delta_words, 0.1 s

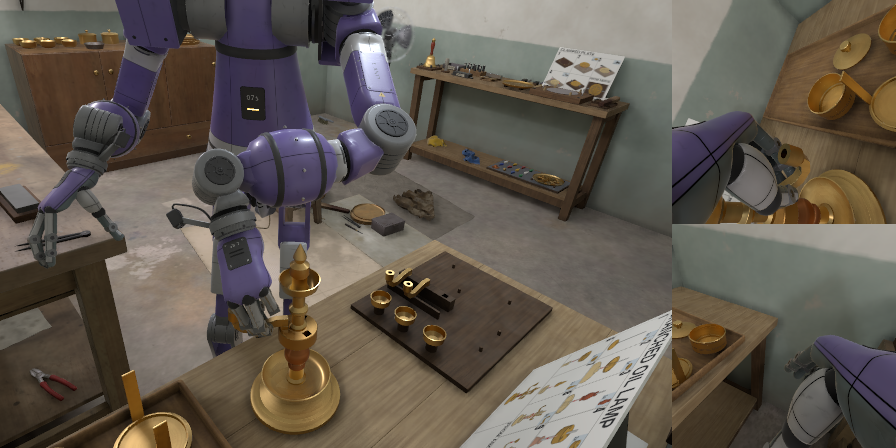R -413 439 654, 33 91 -27, -63 0 -77, 96, tips 15 -12 123, 21 106 124, 4 106 125, -13 107 122. L -79 448 490, 35 93 7, -19 -1 98, 5, tips 15 -34 124, 24 -55 125, 7 -54 125, -10 -43 56. Base. Camera 1365, 3 49 87, 100 -7 0

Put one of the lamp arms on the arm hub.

R right 0 tipaway 0t500500500 L down 5 tipaway 0 close 5t500483494i498507498m498510494r500501501 B500500500
